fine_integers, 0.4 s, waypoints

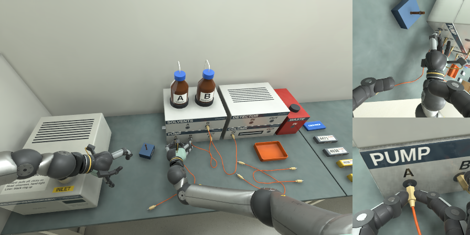R 613 -52 48, 91 -8 -42, -8 -100 0, 3, tips 0 -11 143, 23 78 145, 0 10 146, -23 86 142. L 455 164 181, 33 -59 -73, 37 -64 68, 40, tips 0 30 129, 23 -103 129, 0 -28 131, -23 -102 129. Base. Camera 131 -6 798, 66 -6 -75, -10 -100 0
61271,-5217,4770,26038,-1089,16718,348,0,-1141,14301,2303,7799,14508,0,977,14555,-2303,8606,14182,45504,16450,18106,23280,6177,2367,4031,0,3010,12866,2303,-10268,12893,0,-2791,13062,-2303,-10249,12893,0,0,0

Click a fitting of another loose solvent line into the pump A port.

62340,-5130,5004,26024,-1081,16767,0,0,2189,12178,2303,7765,14522,0,-3901,10152,-2303,8673,14144,45571,16468,18063,23278,6182,2352,4031,0,2998,12873,2303,-10308,12852,0,-2800,13053,-2303,-10228,12878,5,0,1
